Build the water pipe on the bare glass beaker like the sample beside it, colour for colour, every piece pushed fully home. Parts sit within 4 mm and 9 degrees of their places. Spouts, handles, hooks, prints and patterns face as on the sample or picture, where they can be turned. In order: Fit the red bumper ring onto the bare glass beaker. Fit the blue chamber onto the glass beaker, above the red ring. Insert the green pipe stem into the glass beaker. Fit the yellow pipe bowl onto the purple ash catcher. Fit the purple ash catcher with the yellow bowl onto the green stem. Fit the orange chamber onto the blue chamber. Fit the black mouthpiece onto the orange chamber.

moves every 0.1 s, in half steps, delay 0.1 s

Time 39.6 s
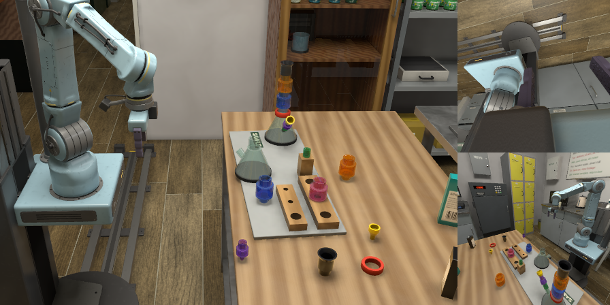C530 R447657531500600500505500400072e385581580

hold
B500496500
B500486500
B500472500
B500459500
B500450499
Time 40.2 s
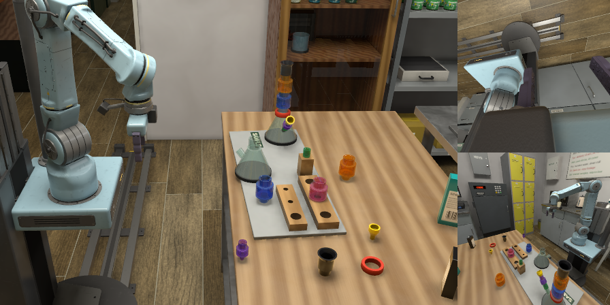C530 R447657521500600499505499400072e386581569

B500444499
B499442500
B499443500
B500448499
B501456499
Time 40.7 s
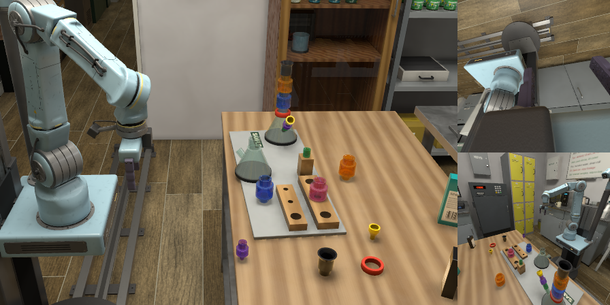C530 R449657490500600500505500400072e387581538

B500468500
B499482500
hold
hold
hold
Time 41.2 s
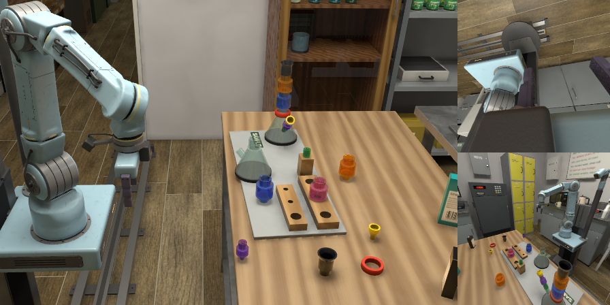C530 R449657481500600500505500400072e388581529

hold
hold
hold
R518512501498498501500
R540526501496494502500
R563532502493484503500
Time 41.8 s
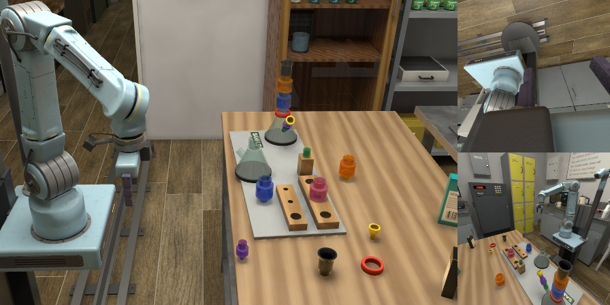C530 R452659481499600499506499400072e391582527

R572532502487474506500
R577530504483468506500
R574524503483468506500
R570518503483468506500
R572516502481466507500
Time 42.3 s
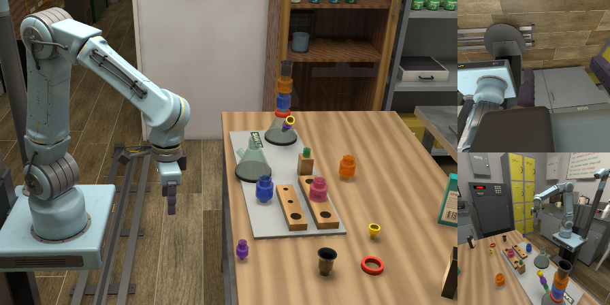C530 R471667481496599485532487406072e406585520

R572516502482466508500
R572514502484466508500
R572514504483466506500
R572512504483466506500
R574512503483468506500
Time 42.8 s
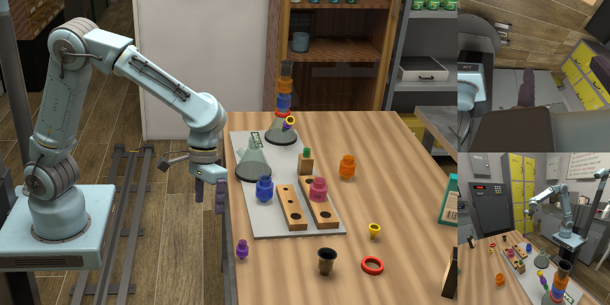C530 R491671482497595468561476424072e422590517

R573512501481468507500
R572512504481466507500
R574512503483466506500
R572512504483468506500
R572512504484468508500
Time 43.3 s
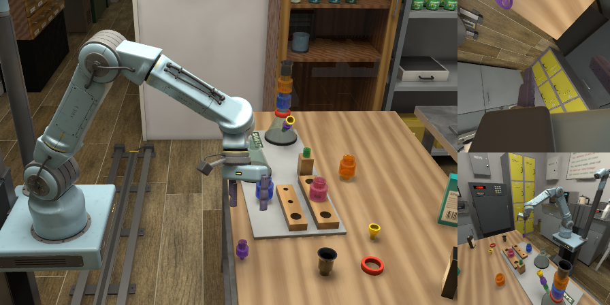C530 R512674483503588452583471452072e437597518

R572514504484468508500
R574514503483466506500
R575516505483466506500
R573518506483466506500
R572520504483466506500
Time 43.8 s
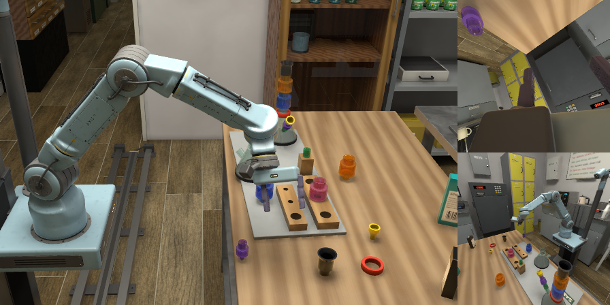C530 R532678484514580441595472485072e450607520

R571520505483468506500
R572524504481466507500e542542500
R570526503483466506500
R569528501483468506500
R571530505483466506500
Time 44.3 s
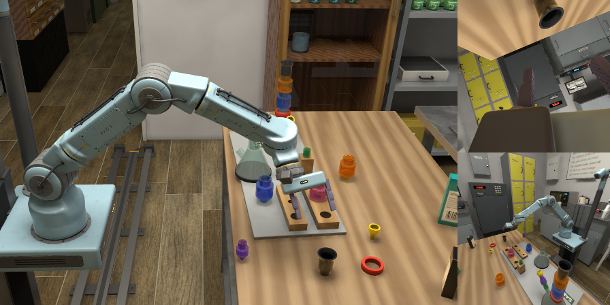C530 R552684485529571436596479520072e462619521

R568534504483466506500
R564536499483468506500
R562542500483468506500
R562546500483466506500
R562554496483466506500
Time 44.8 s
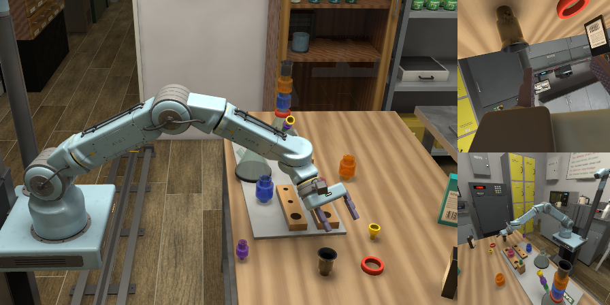C530 R570695486545563436585491551072e472633521

R561560489485470505500
R550556484491482504500
R533540480496492502500
R516520486
hold
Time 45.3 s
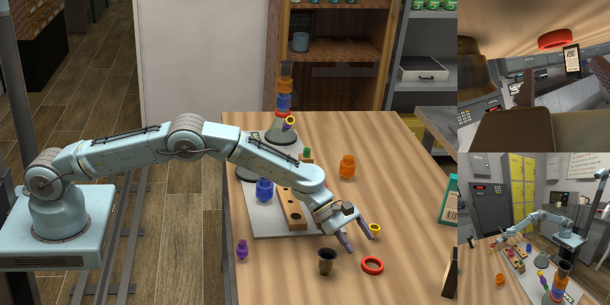C530 R582708483553559440575500567072e479649518

R500498500
hold
R502502499
R506506495
R514514491
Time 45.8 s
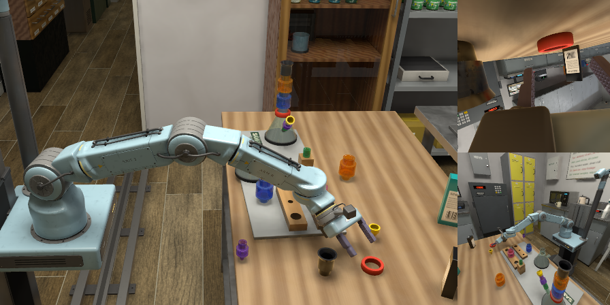C530 R583708482554559440575500567072e479650518

R523526483
R529532478
R527528478
R520516486499498498460
R511506495497498499460
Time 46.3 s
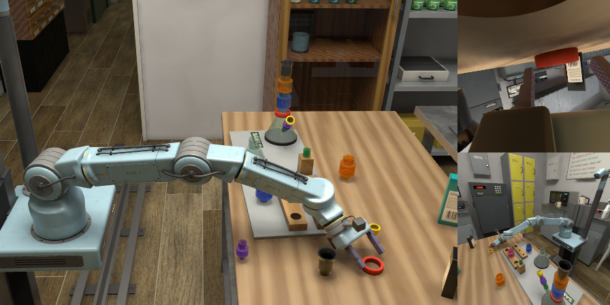C530 R589715478554559440575500567072e483666516

R504504500500500500460
R501502502500500500460
R500500500500500500490
R500500500500500500490
R500500500500500500490
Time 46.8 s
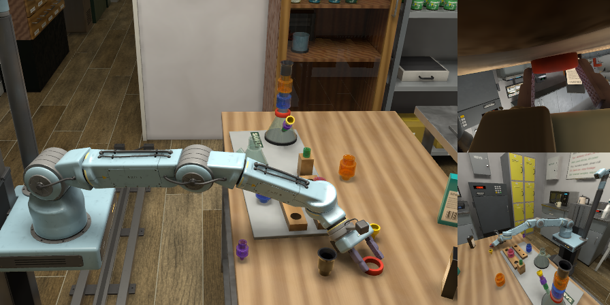C530 R590715477554558439574500567054e483667516

hold
hold
hold
R499488503
R496474511
R484466532
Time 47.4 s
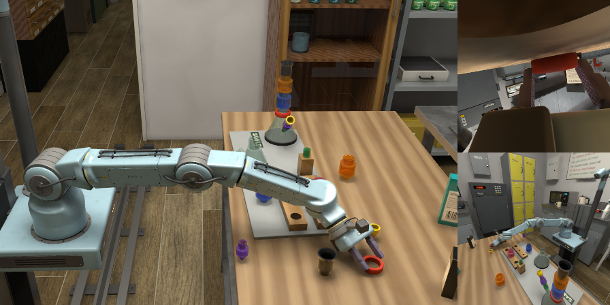C530 R590712478554558439574500567054e483664516

R472468553
R458464570e476404533
R451464580
R446462583
R447464580
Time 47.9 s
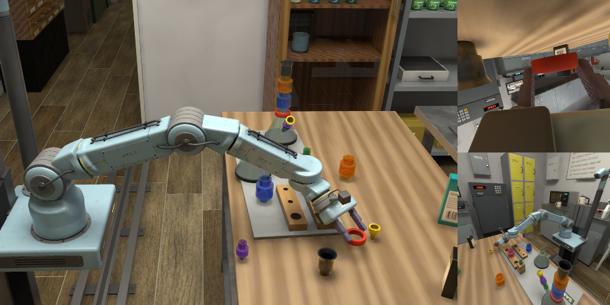C530 R579703497555558440574500567054e476640526

R447464580
R443462582
R440464581500506500500
R440466576500512500500
R440466576501518502500e468464546
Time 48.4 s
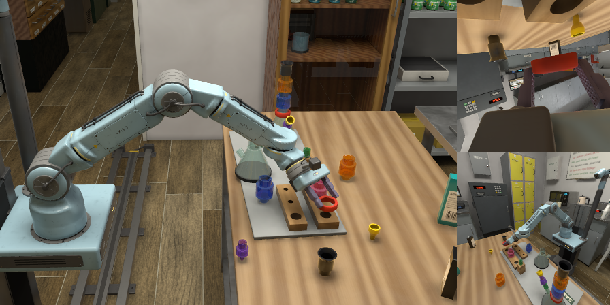C530 R563693519552558438577500564054e466623540

R439466577501522502500e473472546
R437468578501526502500e473478550
R434470581499526503500e474484554
R435470579498526501500
R437472578500528500500
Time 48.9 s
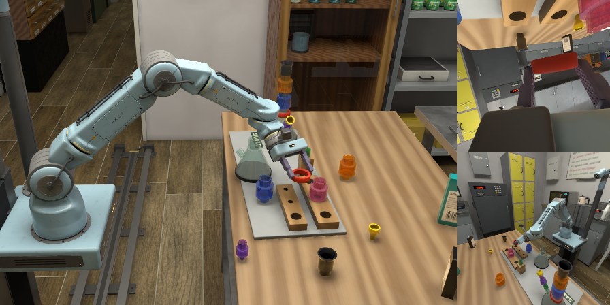C530 R545684540537558428589500546054e458616554

R439474581501528502500
R438476586501526502500
R438478586501526502500
R440480590501526502500
R446484589501526502500
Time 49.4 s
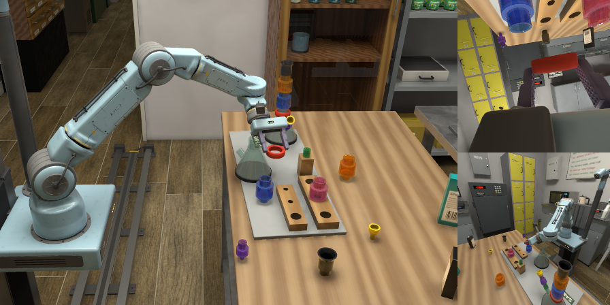C530 R529677562519559421597500523054e452616568

R448488592500526500500
R454494590500524500500
R462500584499520503500
R475510560499512503500
R487516535
